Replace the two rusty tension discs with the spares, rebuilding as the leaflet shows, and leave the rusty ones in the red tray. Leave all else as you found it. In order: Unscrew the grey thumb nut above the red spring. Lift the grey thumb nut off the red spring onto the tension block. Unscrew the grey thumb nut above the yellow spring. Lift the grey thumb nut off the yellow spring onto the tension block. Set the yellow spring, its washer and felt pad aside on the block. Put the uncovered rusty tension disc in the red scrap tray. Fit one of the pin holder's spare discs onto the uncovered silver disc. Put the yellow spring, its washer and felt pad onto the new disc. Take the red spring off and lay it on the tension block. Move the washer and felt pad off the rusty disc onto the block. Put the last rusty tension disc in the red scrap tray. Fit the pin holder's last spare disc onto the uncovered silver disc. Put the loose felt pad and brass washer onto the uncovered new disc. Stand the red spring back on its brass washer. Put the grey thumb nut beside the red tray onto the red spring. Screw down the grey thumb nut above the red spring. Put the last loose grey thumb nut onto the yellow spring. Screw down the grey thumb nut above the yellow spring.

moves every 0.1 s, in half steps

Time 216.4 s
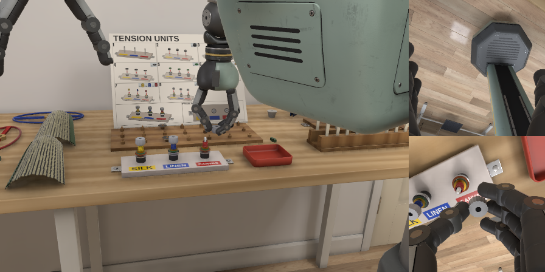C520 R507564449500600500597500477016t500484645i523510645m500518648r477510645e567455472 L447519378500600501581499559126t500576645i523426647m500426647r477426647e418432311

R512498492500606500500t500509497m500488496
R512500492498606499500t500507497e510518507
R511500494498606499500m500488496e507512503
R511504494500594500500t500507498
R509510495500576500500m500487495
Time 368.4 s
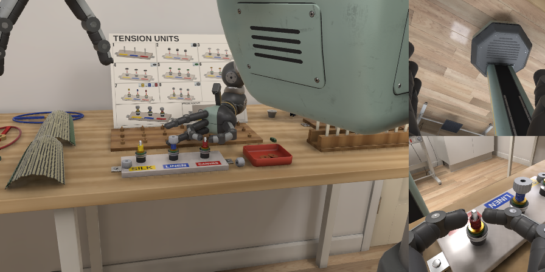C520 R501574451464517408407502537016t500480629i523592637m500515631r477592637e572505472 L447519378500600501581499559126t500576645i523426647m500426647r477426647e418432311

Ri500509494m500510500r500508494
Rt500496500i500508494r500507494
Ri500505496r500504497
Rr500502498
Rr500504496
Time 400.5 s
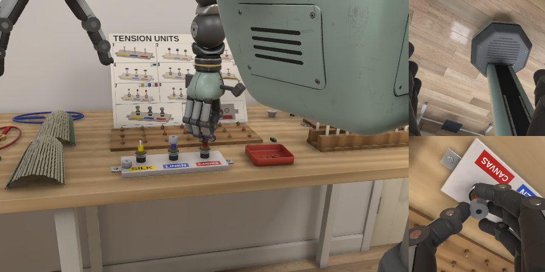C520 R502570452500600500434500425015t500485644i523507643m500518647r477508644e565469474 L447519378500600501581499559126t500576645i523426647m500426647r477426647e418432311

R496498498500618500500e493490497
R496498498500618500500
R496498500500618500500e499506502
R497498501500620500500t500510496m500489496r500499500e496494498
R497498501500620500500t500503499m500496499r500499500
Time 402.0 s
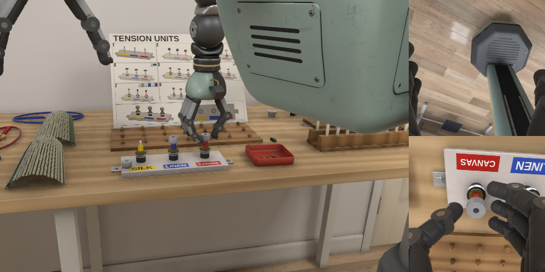C520 R501570452500600500411500454031t500475644i523520646m500523646r477521646e563463473 L447519378500600501581499559126t500576645i523426647m500426647r477426647e418432311

R503498499499384502500r500502501
R503498499500380500500e488476492
R503498499502382501500
R503498499501384503500e489476490
R503500499499384502500
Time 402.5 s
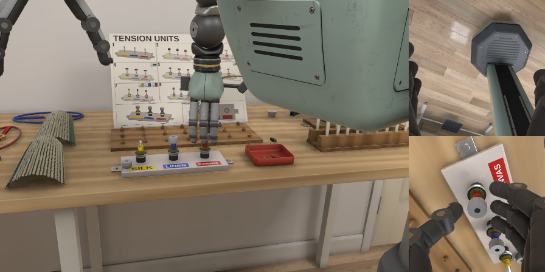C520 R501570452500600500502500400030t500475645i523522646m500523647r477523647e560457471 L447519378500600501581499559126t500576645i523426647m500426647r477426647e418431311

R501498498500384500500e483472485
R503498499502382501500
R503498499501384503500
R501498498499384502500e484474486
R503500499500382500500e488486492
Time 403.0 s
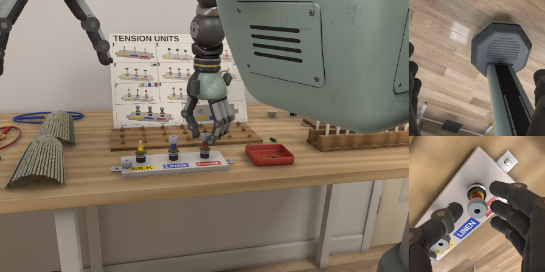C520 R501570452500600500590500457030t500475645i523522646m500523647r477523647e557449467 L447519378500600501581499559126t500576645i523426647m500426647r477426647e418432311

R502498501502382501500
R503500499499384502500e502504501
R503498499499382502500e502504501
R503498499499382502500e503506504
R502498501501384503500
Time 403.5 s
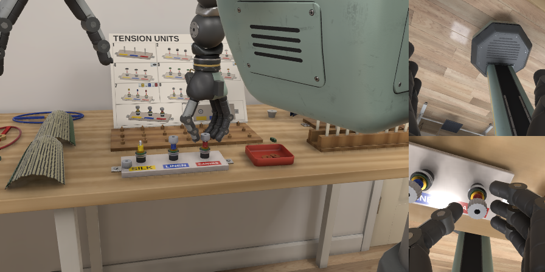C520 R501570452500600500578500563030t500475645i523522646m500523647r477523647e556449467 L447519378500600501581499559126t500576645i523426647m500426647r477426647e418432311

R503500499502382501500e496500498
R501498498502382501500t500501500i500499500m500498500r500498500e499504502
R503498499499384502500t500504500i500496500m500495500r500495500
R503498499500392500500t500508500i500492500m500495500r500495500
R503500499500430500500t500509501i500496501m500495500r500495500
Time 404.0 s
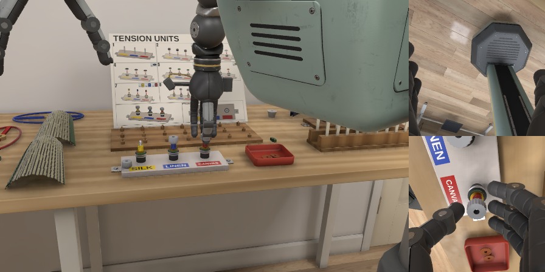C520 R501570452500600500480500598023t500478645i523519646m500519647r477519647e555447465 L447519378500600501581499559126t500576645i523426647m500426647r477426647e418431311

R501498498500476500500t500504500i500496500m500495500r500495500
Rt500500499i500500499m500499500r500499500
Rt500505498i500497499m500496499r500498499
R504500502500510500500t500511495i500495498m500493497r500495498
R503500499500550500500t500515494i500493498m500492497r500493497
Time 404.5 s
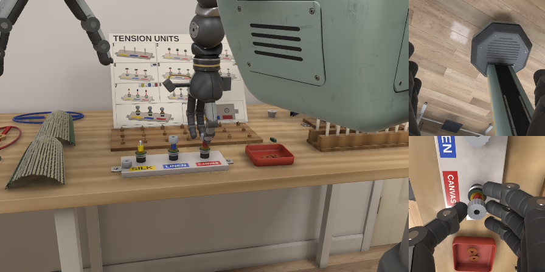C520 R501570452500600500472500596017t500482644i523514646m500517647r477514646e554446465 L447519378500600501581499559126t500576645i523426647m500426647r477426647e418432311

R502498501500594500500m500492497r500495498e522540524
R501498503500614500500t500513495i500496499m500490497r500496499
R503498504500616500500m500488496
R504498502500618500500i500498500
R504498502501620498500t500513495r500499500
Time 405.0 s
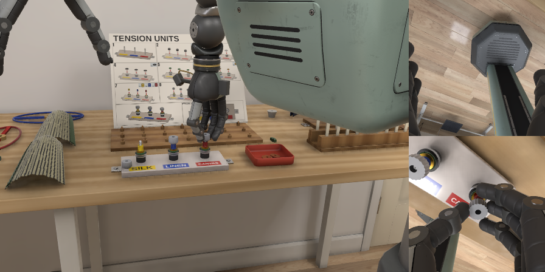C520 R501570451500600500566500575016t500484644i523508644m500518647r477508644e560456470 L447519378500600501581499559126t500576645i523426647m500426647r477426647e418432311

R504498502501618498500
R504498502500616500500i500499500m500488496r500499500e509524509
R504498500500618500500m500487496
R504498500500618500500t500513495
R503498499500620500500r500499500e506522505
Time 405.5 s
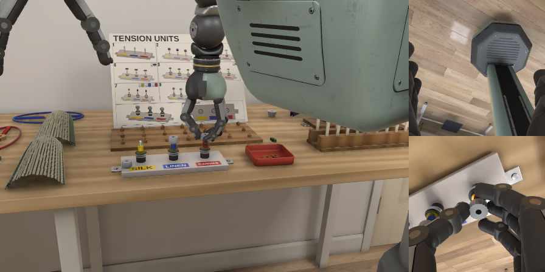C520 R501570452500600500596500473016t500484644i523507644m500518647r477507644e563463473 L447519378500600501581499559126t500576645i523426647m500426647r477426647e418431311

R504498497498618499500i500499500e502508501
R504498497498618499500
R504498497500618500500
R502498496500618500500e501520503
R502498496500616500500m500485495
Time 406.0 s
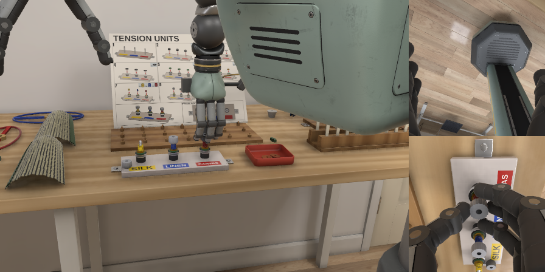C520 R501570452500600500517500402016t500485644i523506644m500519647r477507644e564467474 L447519378500600501581499559126t500576645i523426647m500426647r477426647e418432311

R499498497500618500500e501516503
R499498497498618499500e501510503
R499498497498618499500e495492497
R497498496500616500500t500511496
R496498498500616500500e495500497
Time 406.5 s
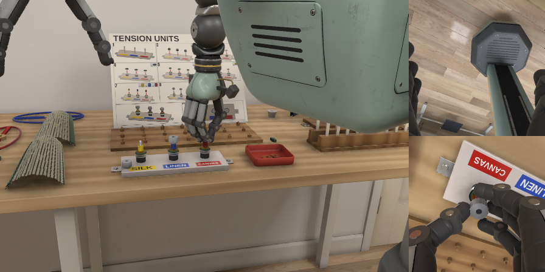C520 R502570452500600500419500442016t500485644i523506644m500518647r477507644e565469474 L447519378500600501581499559126t500576645i523426647m500426647r477426647e418432311

R498498499500616500500e493492497
R497498501500620500500i500501500m500487496
R497500501500618500500t500509497m500490497e498512499
R497498501500618500500t500503499i500501500m500497499e495494497
R497498501502610501500t500500499m500501500
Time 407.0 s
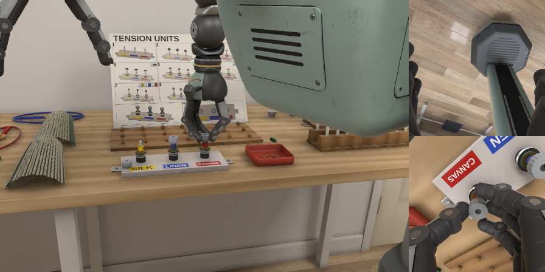C520 R502570451500600499412501547016t500484645i523507644m500518647r477507644e565469474 L447519378500600501581499559126t500576645i523426647m500426647r477426647e418432311

R498500504502568501500t500500499r500501500
R499500502500516500500t500500499i500501500m500502500r500502500
R500498500500454500500m500502500e493486497
R500498500499406502500t500499500i500503500m500504500r500504500
R500498500501386503500t500494500i500510501m500506500r500510501
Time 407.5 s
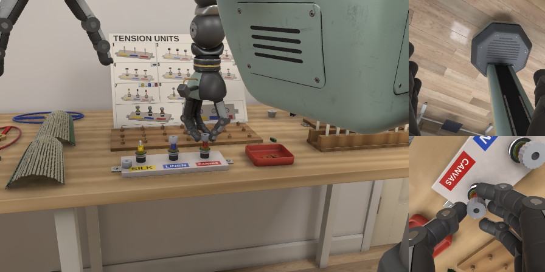C520 R501570452500600500409500542022t500480645i523508644m500520647r477509644e564468474 L447519378500600501581499559126t500576645i523426647m500426647r477426647e418432311

R500500500501382503500t500493500i500513502m500504500r500512502e491480496
R501500498500382500500t500493500i500511502m500501500r500510502
R501498498500382500500t500498500i500507501r500507501
R503498499499382502500i500504501r500504501
R503498499501382503500
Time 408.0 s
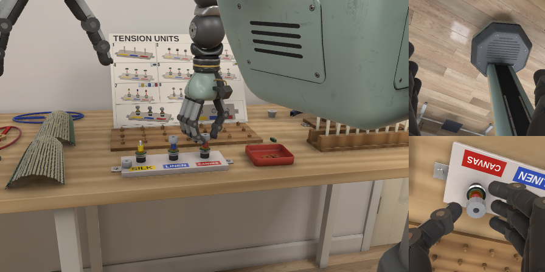C520 R501570452500600499423500436031t500474645i523522646m500523647r477522646e562462473 L447519378500600501581499559126t500576645i523426647m500426647r477426647e418431311

R503498499502384501500t500501500
R503498499500384500500e487476490
R501498498499382502500
R503498499499384502500e488472488
R503498499502384501500
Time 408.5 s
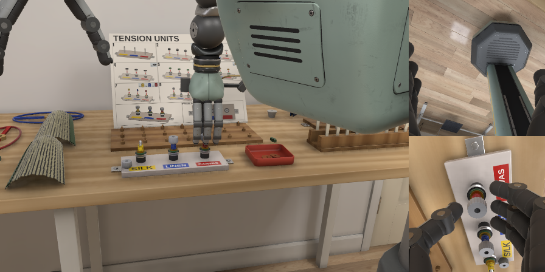C520 R501570452500600500523500403031t500475645i523523647m500523647r477523646e560456470 L447519378500600501581499559126t500576645i523426647m500426647r477426647e418432311

R503500499502380501500
R501500498499382502500
R503498499499382502500e486476487
R503498499499382502500
R503498499502382501500e492490494
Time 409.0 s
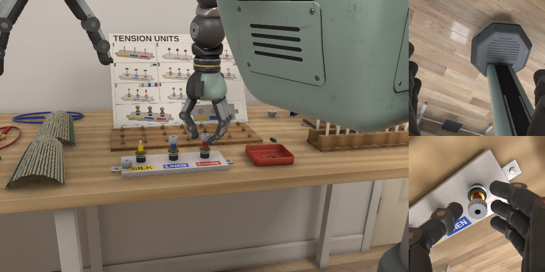C520 R501570452500600499598500479030t500475645i523523647m500523647r477523646e556449467 L447519378500600501581499559126t500576645i523426647m500426647r477426647e418431311

R503498499502384501500e499504502
R503500499499382502500
R502500501499384502500e500502500
R503498499501384503500e500504500
R503498499500382500500e501504503
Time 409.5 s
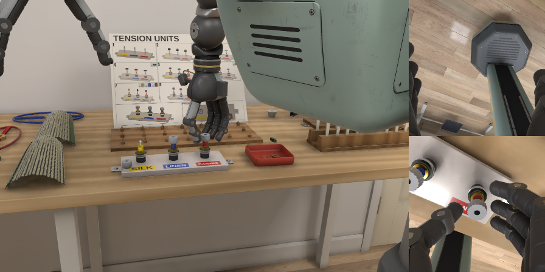C520 R501571452500600500562500579030t500475645i523523647m500523647r477523646e556449467 L447519378500600501581499559126t500576645i523426647m500426647r477426647e418432311

R503498499500382500500t500502500i500498500m500497499r500499500
R503500499499384502500t500505500i500495500m500494499r500495500
R501498498501392503500t500508500
R501498498502434501500t500505500i500495500m500495500r500495500
R503498499500476500500t500505500i500495500m500496500r500495500
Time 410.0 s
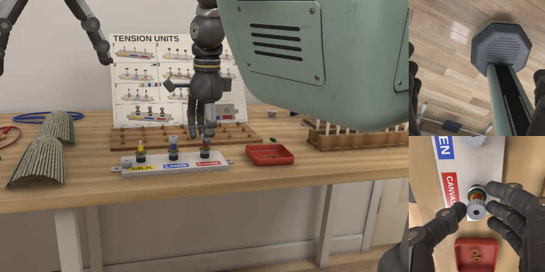C520 R501570452500600500471500596020t500480645i523518647m500518646r477518646e554445464 L447519378500600501581499559126t500576645i523426647m500426647r477426647e418432311

Rt500499500i500495500m500496500r500495500
Rt500503499i500499500m500499500r500499500
R503500499500508500500t500510496i500498498m500496498r500498498
R503498499500550500500t500516493i500495497m500493497r500496497e513526515
R502498501500594500500t500516494m500492497r500495498
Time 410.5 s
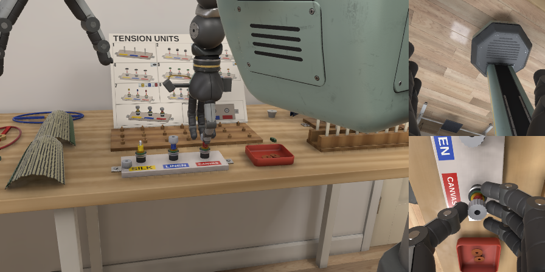C520 R501570451500600500485500599017t500483644i523513645m500518647r477513645e555447466 L447519378500600501581499559126t500576645i523426647m500426647r477426647e418432311

R503498504500614500500i500496499m500490497r500496499
R503498504501616498500t500513495
R504498502501620498500i500498500m500489496r500498500
R504498502500618500500m500488496
R505498503500618500500t500513495
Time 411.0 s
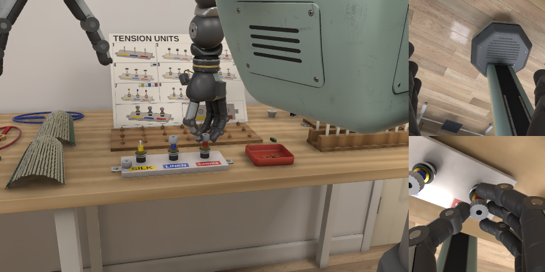C520 R501571452500600500582500558016t500485644i523508644m500519647r477509644e560456470 L447519378500600501581499559126t500576645i523426647m500426647r477426647e418432311

R506498501500618500500i500499500m500487496r500499500
R504498500501616498500
R504498500499618497500i500499500r500499500e506522507
R504498497498618499500m500486496
R504498497500618500500t500513495
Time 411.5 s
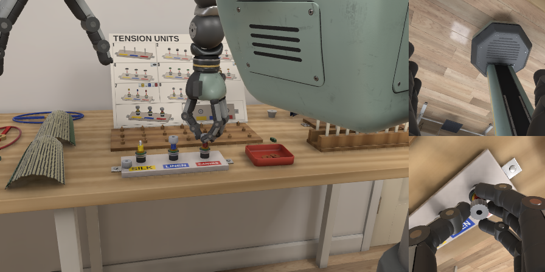C520 R501571452500600500588500452016t500485644i523507644m500519647r477508644e563463473 L447519378500600501581499559126t500576645i523426647m500426647r477426647e418432311

R504498497500616500500i500499500r500499500e505514504
R502498496500618500500
R502498496500618500500e503518504
R500498496498616499500t500512495
R500500496498616499500t500510496i500501500m500486495r500501500e503520504
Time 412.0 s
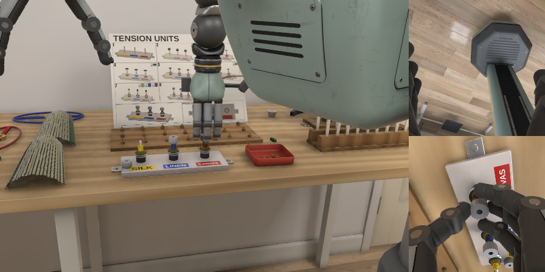C520 R502571452500600500496500400016t500485644i523506644m500519647r477507644e565468474 L447519378500600501581499559126t500576645i523426647m500426647r477426647e418431311

R499498497500618500500m500488496e498510499
R497498496500616500500t500509497i500502501r500502501e496500498
R497498496500616500500t500508497m500487496e495494497
R496498498500618500500t500509497
R496498500500618500500e496500498
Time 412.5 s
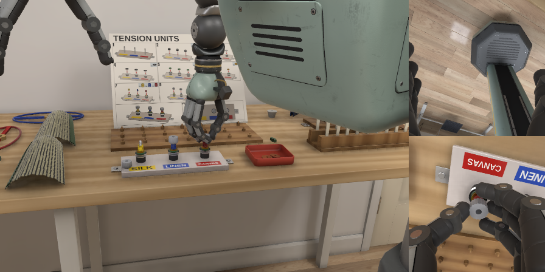C520 R502571451500600500408500460016t500484645i523508645m500518647r477509645e565470474 L447519378500600501581499559126t500576645i523426647m500426647r477426647e418432311

R497500501500620500500t500509497m500489496e495492497
R497498501500616500500t500507497m500492497
R496500503500618500500t500502499m500497499
R498500504500610500500t500500499m500501500e502520501
R501500503502568501500t500501500i500501500r500501500
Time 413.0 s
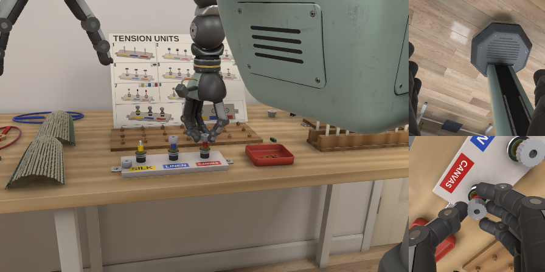C520 R501571452500600499423501564018t500482645i523508645m500518647r477509645e565472474 L447519378500600501581499559126t500576645i523426647m500426647r477426647e418432311

R500498500502514501500t500501500i500502500m500502500r500502500
R498498499500456500500t500500499i500502500m500502500r500502500
R498498499500410500500t500498499i500504500m500504500r500504500
R500498500501390503500t500494499i500509501m500506500r500509501e493478497
R503500499501388503500t500493499i500511501r500511501
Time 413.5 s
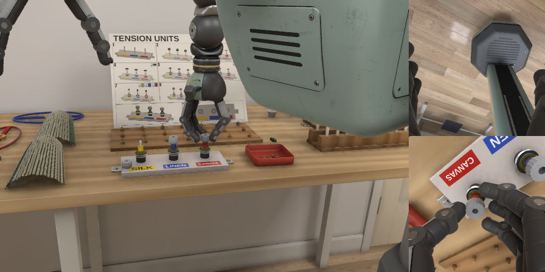C520 R501571452500600500403500522026t500478645i523513645m500522647r477513645e565469474 L447519378500600501581499559126t500576645i523426647m500426647r477426647e418432311

R503500499500388500500i500509501m500502499r500509501
R503500499500388500500t500498500i500506501m500499500e488476492
R501496498499388502500t500501501m500499500r500503501
R503496499499386502500m500499500
R503498499502388501500t500501500
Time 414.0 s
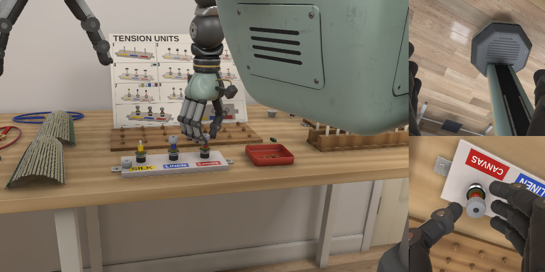C520 R501570452500600499433500426031t500475645i523522646m500523647r477523647e563463473 L447519378500600501581499559126t500576645i523426647m500426647r477426647e418432311

R503500499502388501500e485474491
R503498499500388500500
R501498498499388502500
R501500498499388502500e489476490
R503500499500388500500
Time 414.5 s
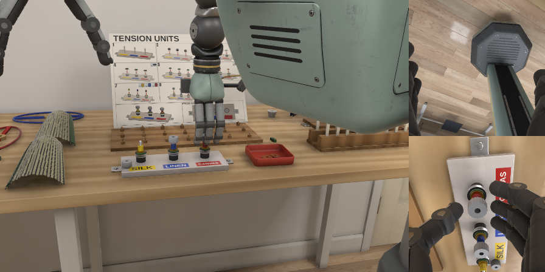C520 R501571452500600500532500405030t500475645i523522646m500523647r477523647e560457470 L447519378500600501581499559126t500576645i523426647m500426647r477426647e418432311

R503498499502386501500
R503498499501390503500e495490496
R503498499499388502500e498498499
R504500500500386500500
R502500501500390500500e499504502
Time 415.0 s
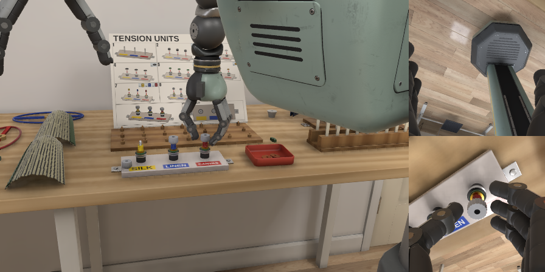C520 R501571452500600500599500483030t500475645i523522646m500523647r477523647e558453469 L447519378500600501581499559126t500576645i523426647m500426647r477426647e418432311

R500498500499388502500
R503498499499388502500e502502501
R504498497501390503500
R501498498501388503500e503506504
R500498500502388501500t500501500i500499500m500498500r500498500
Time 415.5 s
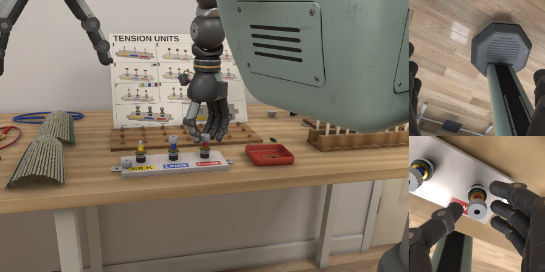C520 R501571452500600500563500577030t500475645i523522646m500523647r477523647e558453469 L447519378500600501581499559126t500576645i523426647m500426647r477426647e418432311

R503500499500386500500t500505500i500496500m500495500r500495500
R503498499499394502500t500508500m500495500r500495500
R503498499499434502500t500505500i500496500m500495500r500495500
R503498499500478500500t500505500i500495500m500495500r500495500
Rt500499500m500495500r500495500
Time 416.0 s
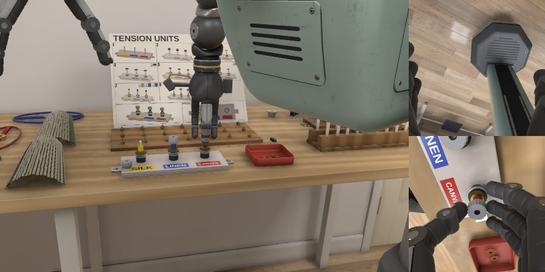C520 R501571452500600500496500600019t500481645i523518646m500518647r477517647e557450467 L447519378500600501581499559126t500576645i523426647m500426647r477426647e418431311

R502498501500500500500t500499500i500495500m500500499
Rt500506498i500499500m500497499r500498499
R503500499500508500500t500513495i500497498m500494498r500496498
R503498499500548500500t500517493i500495497m500491497r500494497
R502498501500590500500t500515494
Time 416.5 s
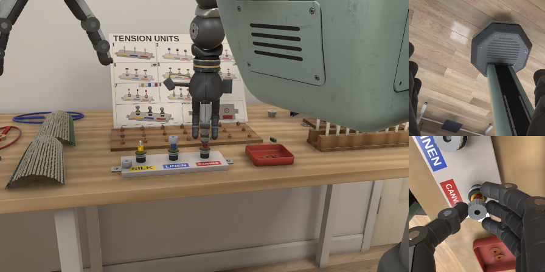C520 R501571452500600500511500599016t500483644i523512645m500517647r477511645e557451468 L447519378500600501581499559126t500576645i523426647m500426647r477426647e418431311

R502498501500610500500m500489496r500496499
R504498502500614500500m500488496
R504498502501612498500i500499500
R504498502501614498500m500487496e507522508
R504498502500612500500
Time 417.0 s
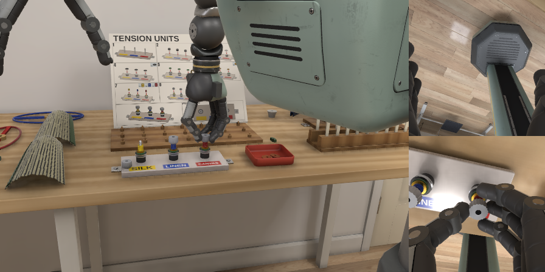C520 R501571452500600500592500539016t500484644i523509644m500518647r477507644e560458471 L447519378500600501581499559126t500576645i523426647m500426647r477426647e418432311

R504498500500610500500t500513495i500499500
R504498500500614500500
R503498499500614500500e505518504
R503498499498612499500
R504498497498612499500
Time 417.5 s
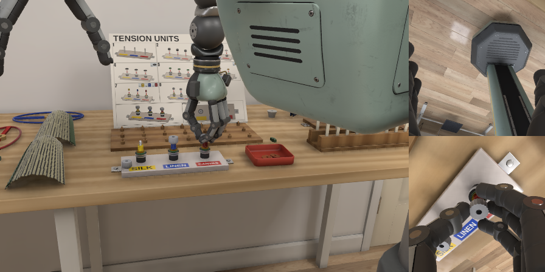C520 R501571452500600500579500439016t500485644i523508644m500518647r477507644e563465473 L447519378500600501581499559126t500576645i523426647m500426647r477426647e418432311

R504498497500614500500m500485495r500499500
R502498496500614500500
R501498498500610500500e503520504
R499498497500612500500e495494497
R499498497500614500500
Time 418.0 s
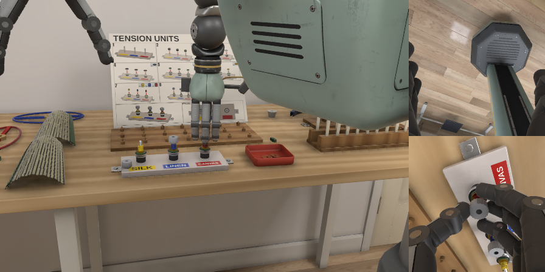C520 R502571452500600500485500401015t500485644i523508644m500518647r477506644e565469474 L448519378500600501581499559126t500576645i523426647m500426647r477426647e418431311

R499498497500614500500e500508500
R499498497500612500500e495492497
R498498499500610500500
R496498498500612500500e499508502
R498498499500616500500e496496500
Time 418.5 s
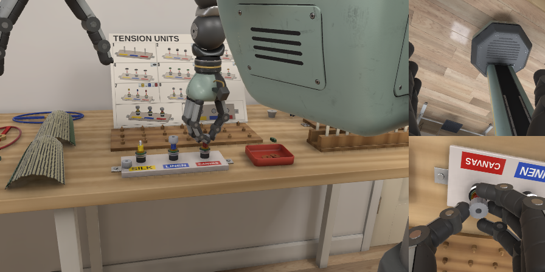C520 R502571452500600500406500465015t500484644i523508644m500518647r477506644e565470474 L447519378500600501581499559126t500576645i523426647m500426647r477426647e418432311

R499498497500614500500e496498498
R499498493500614500500t500509497m500489496
R498498490497614501500t500503499m500498499e500520500
R495498491497604501500t500499500m500502500
R494498493499564502500i500501500r500501500
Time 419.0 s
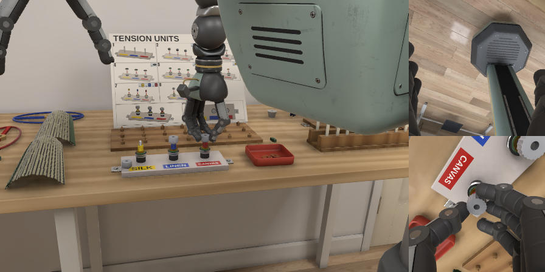C520 R502571452500600499423501564016t500483645i523508644m500517647r477506644e566472475 L448518378500600501581500559126t500576645i523426647m500426647r477426647e418432311

Rt500500499i500502500m500502500r500502500
Rt500500499m500502500
R497500496500500500500t500499499i500504500m500504500r500504500
Rt500495499i500509501m500506500r500510501
R501498498t500493500i500511502r500514502
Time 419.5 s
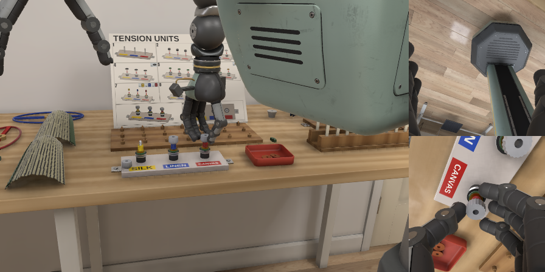C520 R501571452500600500430500572025t500479644i523513644m500522647r477511644e565473475 L447519378500600501581499559126t500576645i523426647m500426647r477426647e418432311

Rt500493500i500510502m500503500r500512502
R503496499t500497501i500507502r500508502
R503480499500498500500e497474496
R497464496500490500500t500499501i500504501m500501500r500504501e492454494
R484470492500468500500t500499500r500503500e476462489
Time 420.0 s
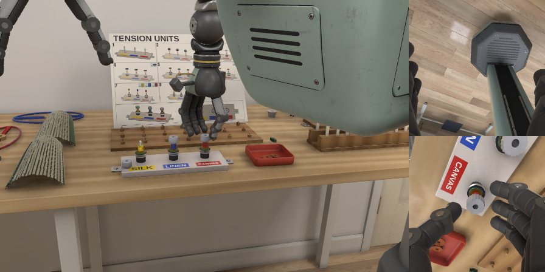C520 R501567452500600500428500569033t500473645i523523646m500525647r477523647e565468474 L447519378500600501581499559126t500576645i523426647m500426647r477426647e418432311

R468486487500444500500
R456496482500418500500
R445496476501400503500
R439498474501390503500e433478469
R439498474500390500500e431474463
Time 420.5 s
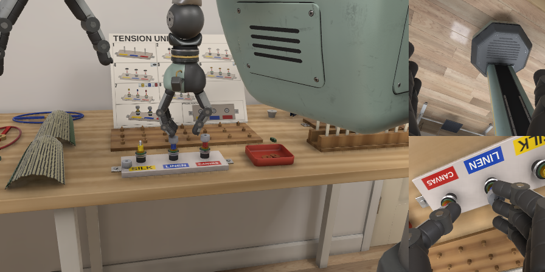C520 R488565447500600500400500497035t500473645i523525647m500525647r477525647e551462468 L447519378500600501581499559126t500576645i523426647m500426647r477426647e418432311

R438498473500388500500e433478460
R439498474499388502500e436482457
R440498477501390503500e440480454
R441498475501388503500e440482450
R443498476499392502500e443482447
